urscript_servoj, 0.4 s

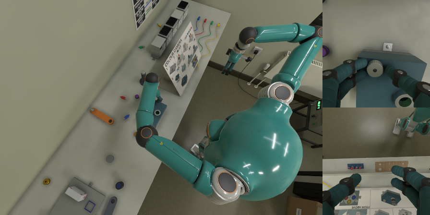R joints 106 112 -81 134 111 -88 -61, 300 -355 241, -1 0 -100, -25 97 1, 49, tips 0 -34 145, 12 33 147, -12 32 147. L joints 97 31 -78 69 -90 84 -106, 548 35 91, 0 0 -100, -96 -26 0, 30, tips 0 24 145, 12 -23 147, -12 -23 147. Torso joints 463. Base. Camera 250 337 969, 24 -31 -92, -77 -64 2
servoj([1.8553, 1.9594, -1.4108, 2.3344, 1.9438, -1.5366, -1.0564]) # right
rq_move(155) # right
set_thumb([0.000, -0.034, 0.145]) # right
set_index([0.012, 0.033, 0.147]) # right
set_middle([-0.012, 0.032, 0.147]) # right
servoj([1.6933, 0.5456, -1.3664, 1.2126, -1.5681, 1.4582, -1.8579]) # left
rq_move(195) # left
set_thumb([0.000, 0.024, 0.145]) # left
set_index([0.012, -0.023, 0.147]) # left
set_middle([-0.012, -0.023, 0.147]) # left
set_torso([0.463])
set_base([0.000, 0.000, 0.0000])

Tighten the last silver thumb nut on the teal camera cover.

servoj([1.8526, 1.9573, -1.4131, 2.3337, 1.9421, -1.5346, -1.0564]) # right
rq_move(154) # right
set_index([0.012, 0.033, 0.146]) # right
set_middle([-0.012, 0.033, 0.147]) # right
servoj([1.7044, 0.5441, -1.3935, 1.2071, -1.5485, 1.4362, -0.9016]) # left
set_index([0.012, -0.022, 0.146]) # left
